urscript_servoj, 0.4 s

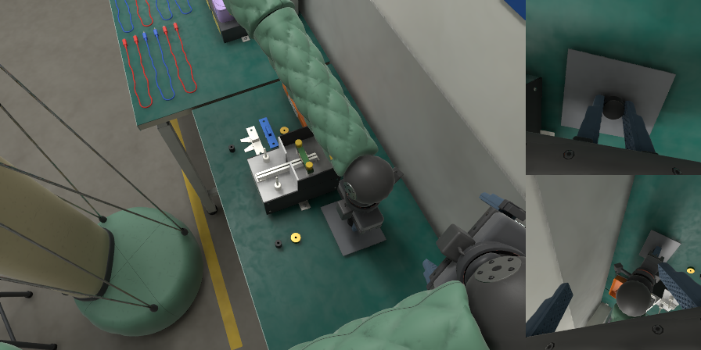R joints 38 29 -18 88 66 -91 66, 898 -269 329, 22 56 -80, -61 -56 -56, 110. L joints 66 7 -100 64 -107 68 -101, 815 -126 28, 0 0 -100, 28 -96 -1, 25. Torso joints 916. Base. Camera 666 -416 836, -6 47 -88, 99 -6 -10
servoj([0.6600, 0.4981, -0.3106, 1.5436, 1.1460, -1.5963, 1.1555]) # right
rq_move(0) # right
servoj([1.1510, 0.1160, -1.7523, 1.1155, -1.8736, 1.1930, -1.7653]) # left
rq_move(198) # left
set_torso([0.916])
set_base([0.000, 0.000, 0.0000])

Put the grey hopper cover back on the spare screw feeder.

servoj([1.1667, 0.1271, -1.7479, 1.1433, -1.8683, 1.2081, -1.7543]) # left
rq_move(255) # left
set_base([0.000, 0.000, -0.0002])
